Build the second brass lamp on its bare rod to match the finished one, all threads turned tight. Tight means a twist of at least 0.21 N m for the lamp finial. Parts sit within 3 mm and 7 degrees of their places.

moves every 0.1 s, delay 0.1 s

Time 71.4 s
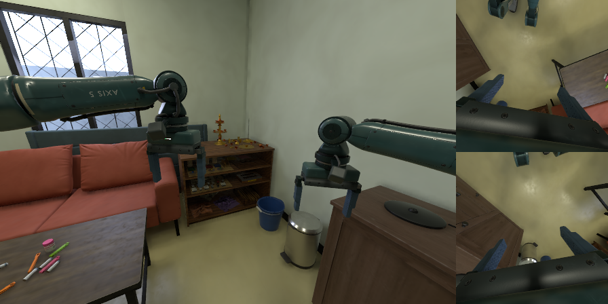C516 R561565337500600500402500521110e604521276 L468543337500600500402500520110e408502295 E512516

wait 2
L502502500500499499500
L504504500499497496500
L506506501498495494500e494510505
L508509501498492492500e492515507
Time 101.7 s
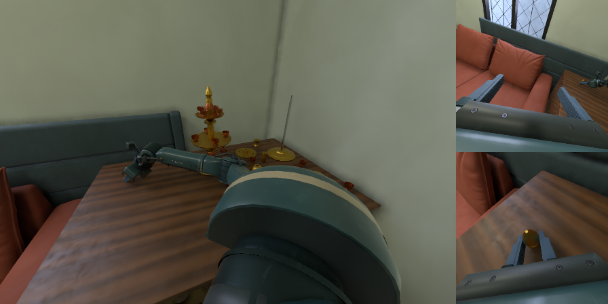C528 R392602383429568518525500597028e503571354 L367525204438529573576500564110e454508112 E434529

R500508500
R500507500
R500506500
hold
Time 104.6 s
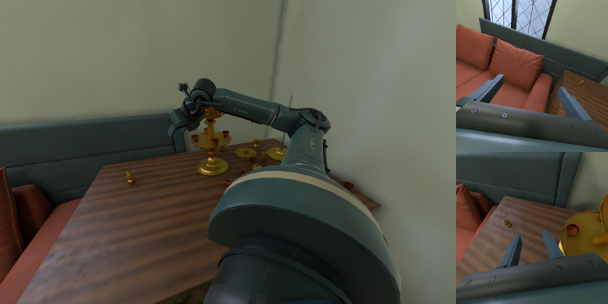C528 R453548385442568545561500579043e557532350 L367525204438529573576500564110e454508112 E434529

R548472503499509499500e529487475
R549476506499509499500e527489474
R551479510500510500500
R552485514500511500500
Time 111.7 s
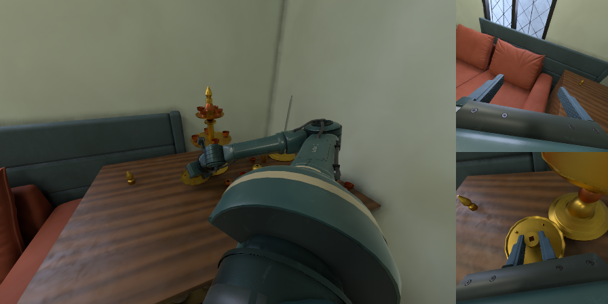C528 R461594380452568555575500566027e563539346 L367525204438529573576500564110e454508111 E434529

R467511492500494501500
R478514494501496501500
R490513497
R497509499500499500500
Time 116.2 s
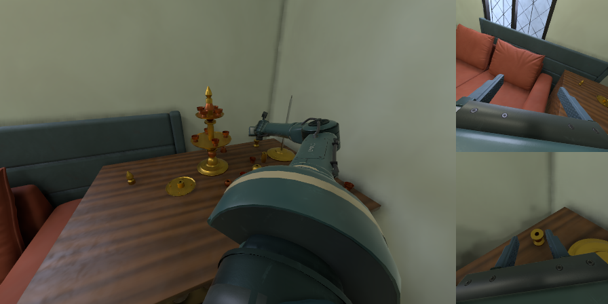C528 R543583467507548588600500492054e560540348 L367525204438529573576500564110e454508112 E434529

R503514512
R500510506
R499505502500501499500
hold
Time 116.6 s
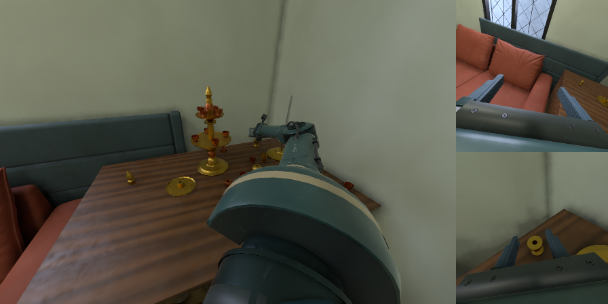C528 R545588473510546588599500488054e552543353 L367525204438529573576500564110e454508112 E434529

R499500500500500500500
hold
hold
R501503502
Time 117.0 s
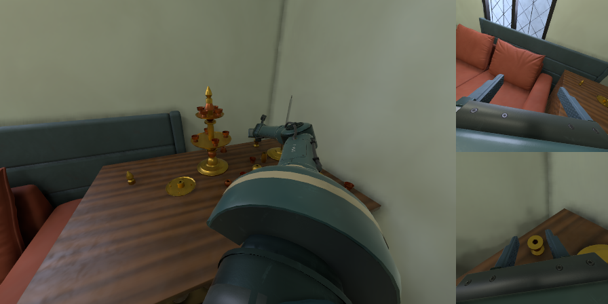C528 R544589473511546588599500488054e551543353 L367525204438529573576500564110e454508112 E434529

R502507505
R502513507
R502517508
R502518506
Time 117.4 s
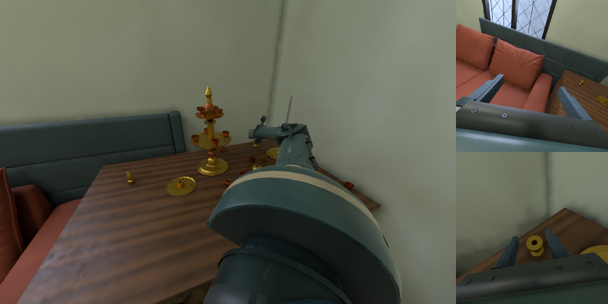C528 R545592475511546588599500488054e548545355 L367525204438529573576500564110e454508112 E434529

R501515503
R500511501
R500507500
hold
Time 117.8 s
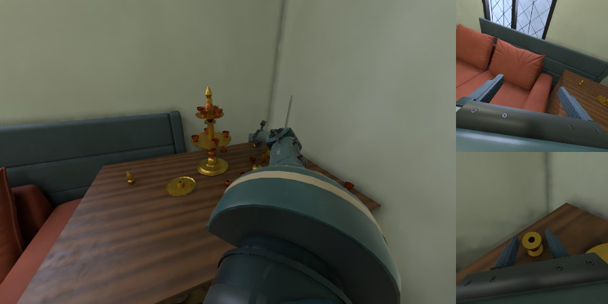C528 R545598477511546588599500488054e542549357 L367525204438529573576500564110e454508112 E434529

hold
hold
R500500500500500500460
R500500500500500500460
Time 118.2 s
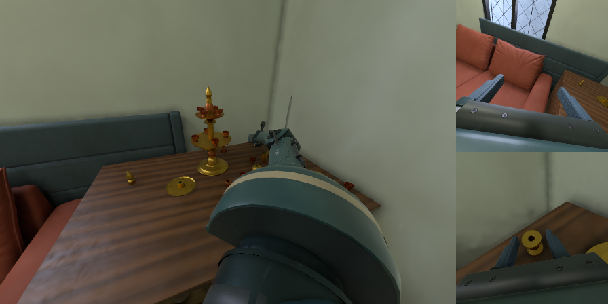C528 R545599476511546588599500488053e541549357 L367525204438529573576500564110e454508112 E434529

R500500500500500500460
R500500500500500500461
hold
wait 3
R500495500
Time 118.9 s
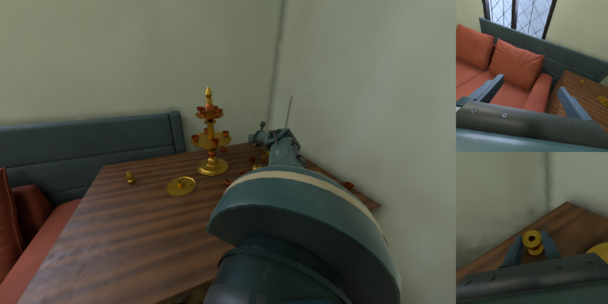C528 R545599477511546588599500488037e541549357 L367525204438529573576500564110e454508112 E434529

R500488499
R499476494500498500500
R498468487500494500500
R495467476500488500500
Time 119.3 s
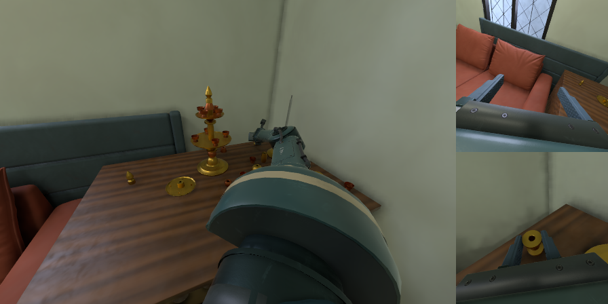C528 R545595475510547588599500489037e546546355 L367525204438529573576500564110e454508111 E434529

R492473465500484501500
R490476459500481501500e548478466
R489478459500480500500e538476467
R490481463501482500500e526472472
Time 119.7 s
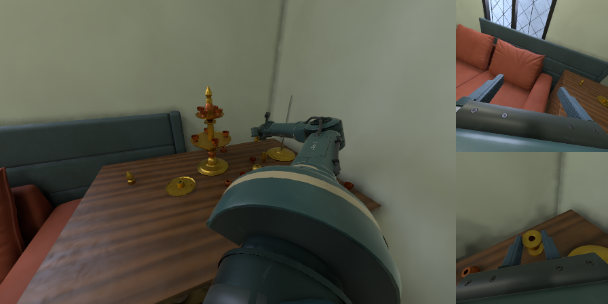C528 R542582462492547588600500509037e566536344 L367525204438529573576500564110e454508112 E434529

R491484467500485500500e520478475
R491484468500486500500e521492475
R489484465500484501500
R487485460500482501500
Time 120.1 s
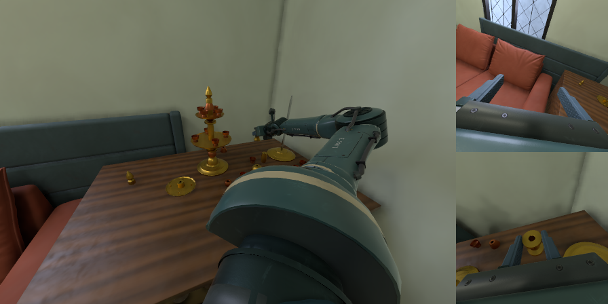C528 R539575448472547584595500532037e577528332 L367525204438529573576500564110e454508111 E434529

R483488458500481501500
R480491456500480500500
R478494456500480500500
R477497456500480501500
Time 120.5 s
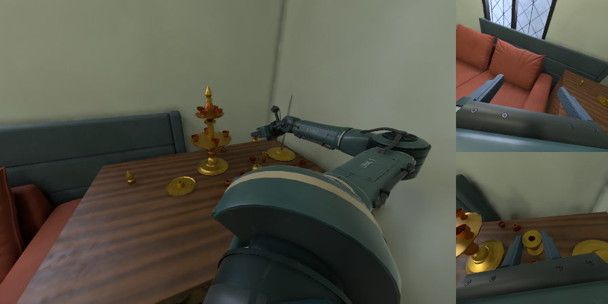C528 R533569430451547573583500556037e587539320 L367525204438529573576500564110e454508112 E434529

R474501456500480501500
R470504455500480501500e505523485
R468508455500480500500e503521488
R466512455500480500500e501520491
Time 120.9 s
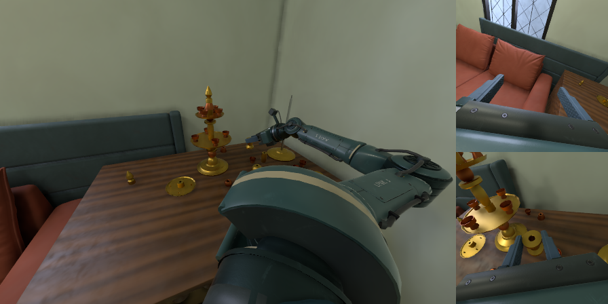C528 R522570412432546557564500577037e591548312 L367525204438529573576500564110e454508112 E434529

R465516456500481500500
R463517456500481501500
R464518457500482501500
R464519457499482501500
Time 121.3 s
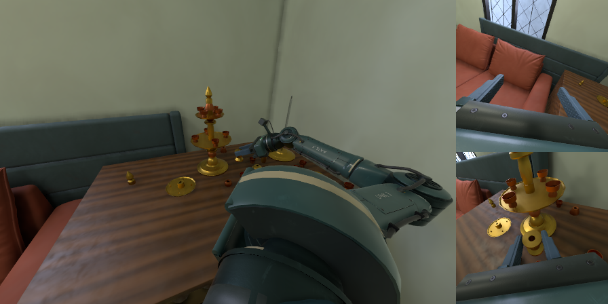C528 R508576393419547536541499591037e591556308 L367526204438529573576500564110e454508112 E434529

R465520458499482500500e496513504
R465519458500482500500e495513506
R469517462500484500500e495509507
R474516467500486500500
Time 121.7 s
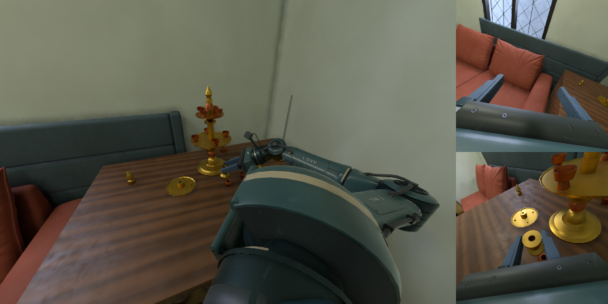C528 R493585375413546514516500599037e589561309 L367525204438529573576500564110e454508111 E434529

R482517477500490500500
R489518486500494500500
R495514493500497500500
R499510498
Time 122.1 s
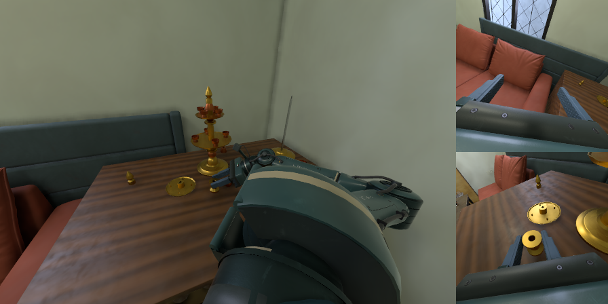C528 R484593364411546500500500600037e588563312 L367525204438529573576500564110e454508112 E434529

R500507500
R500507500
R500508500
R500509500e500500501
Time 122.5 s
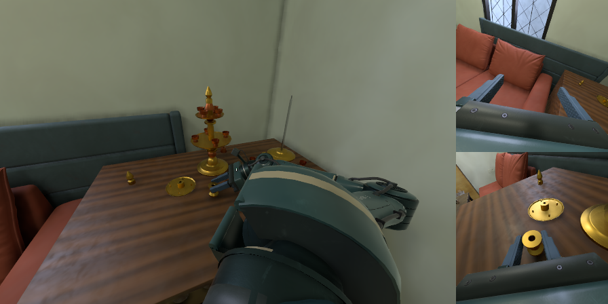C528 R484596364412547500499500600037e587565312 L367525204438529573576500564110e454508112 E434529

R501508500e500496502
R501505500e500496502
R501506500e500496502
R501506500499500499500
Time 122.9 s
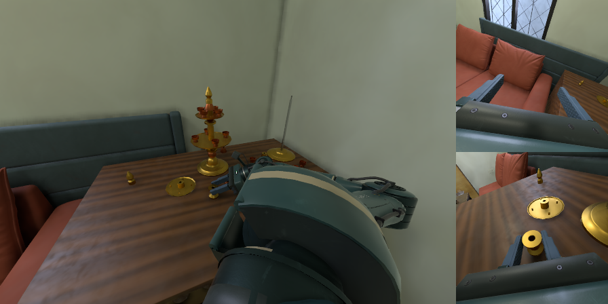C528 R484599364411546500499499600037e587564313 L367526204438529573576500564110e454508112 E434529

hold
hold
R501506500499500499515
R501505500
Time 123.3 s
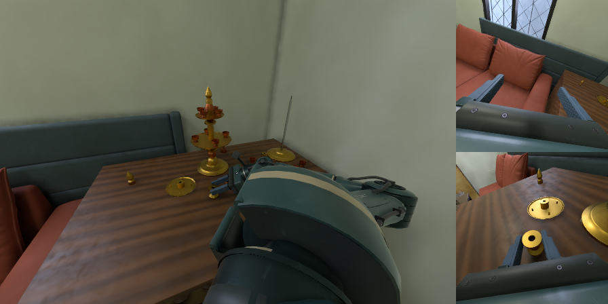C528 R484599364411545500500499600037e587564313 L367526204438529573576500564110e453508112 E434529

R500497500
R501487501
R505480505500502499500
R510475511500505499500
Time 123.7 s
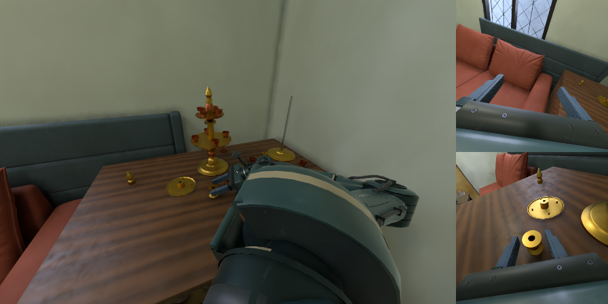C528 R484597364411546500500500600052e588563313 L367526204438529573576500564110e454508112 E434529

R521475522500510497500
R531479533499513495504e506484494
R537483540499515495500
R538485543499517495500
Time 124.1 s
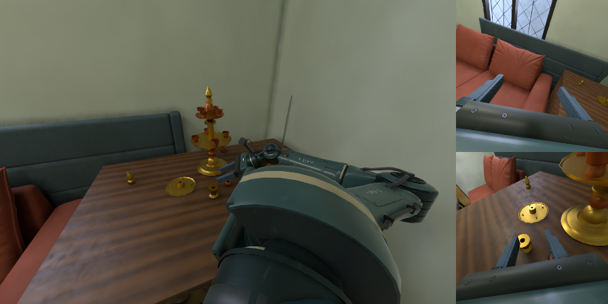C528 R493587373414550511512500599055e590556311 L367525204438529573576500564110e454508112 E434529

R536488546499518495500
R531493549499517495500
R525499553499516496500e493488519
R519504556499516497500e490494523
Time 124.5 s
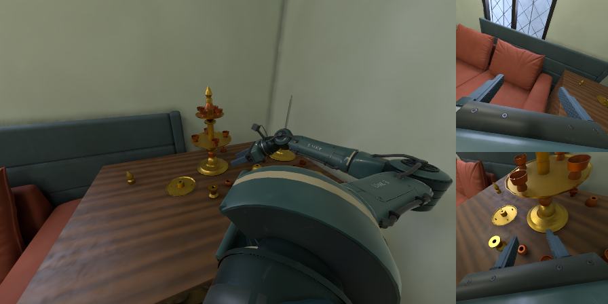C528 R508582392423556530537500593056e590548312 L367525204438529573576500564110e454508112 E434529

R513509558500515498500
R507513557500514499500
R504516557500513500500
R502517555501513500500
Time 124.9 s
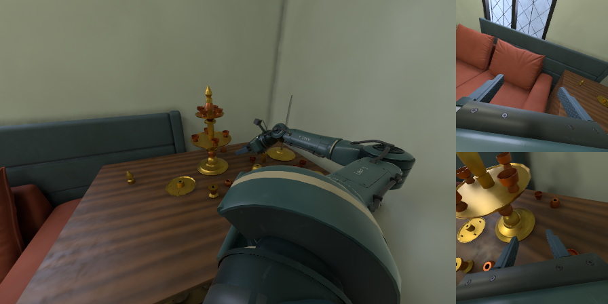C528 R514585417433559545556500583056e584546325 L367525204438529573576500564110e454508112 E434529

R497518553501512500500
R489519548501510499500
R480520539500506499500
R475519530500503500500
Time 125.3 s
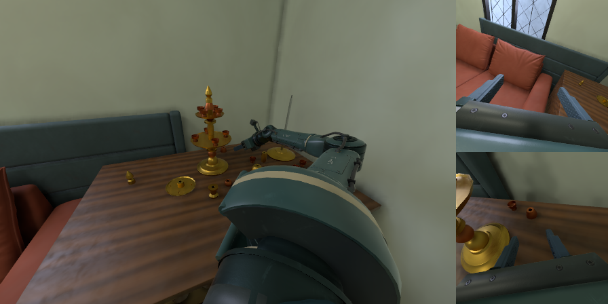C528 R513591437440558555568501574056e572547339 L367525204438529573576500564110e454508112 E434529

R475517522501502500500
R478513515
R484509509
R490506506
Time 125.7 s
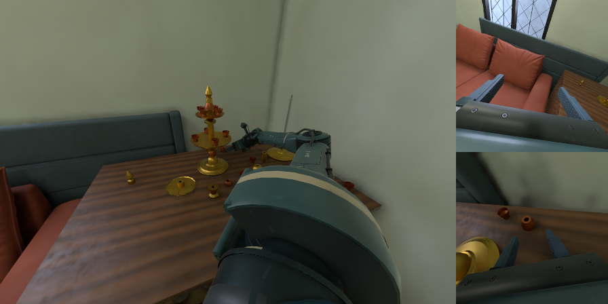C528 R502599449443558558571500570056e559547349 L367525204438529573576500564110e454508112 E434529

R496503502
hold
hold
hold
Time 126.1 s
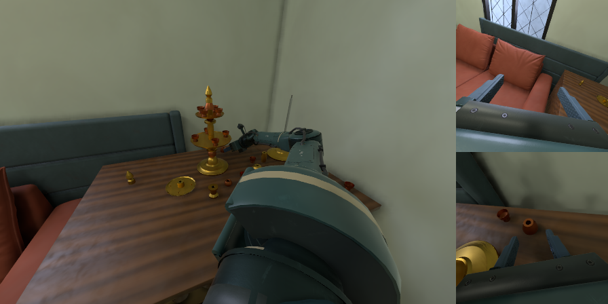C528 R500600450443558558571500570056e556547351 L367525204438529573576500564110e454508112 E434529

R497501503
R493502506
R487504510
R484507513
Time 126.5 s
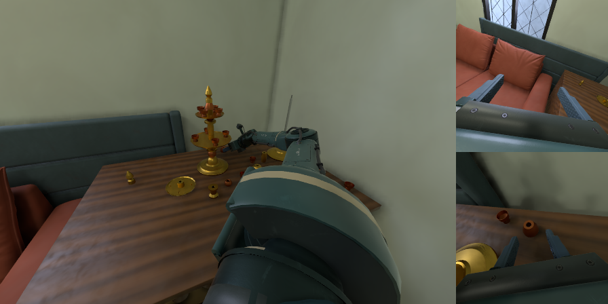C528 R498601452443558558571500570056e554547352 L367525204438529573576500564110e454508112 E434529

R485508514
R488508512
R492506508
R496505505
